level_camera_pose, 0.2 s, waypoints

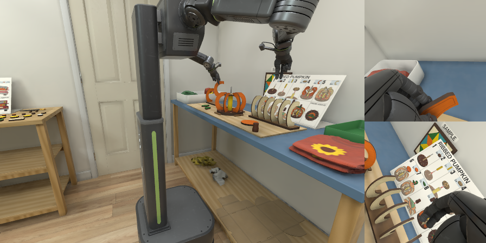R 461 26 844, 0 100 0, 62 0 78, 44, tips 13 11 104, 20 68 105, 5 68 106, -9 34 55, -18 33 50. L 304 90 1444, 30 95 -11, -38 2 -92, 0, tips 13 -33 104, 20 -45 105, 6 -45 105, -8 -34 48, -18 -34 43. Base. Camera 1088, 0 28 96, 100 1 0
R615507461500600500562500578044t500500500i500500500m500500500r500500500l500500500 L576522611530595489462502408000t500500500i500500500m500500500r500500500l500500500 B500500500

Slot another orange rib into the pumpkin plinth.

Rr500501499 L580522601525594478432501427000t506466479i495519490m497518489
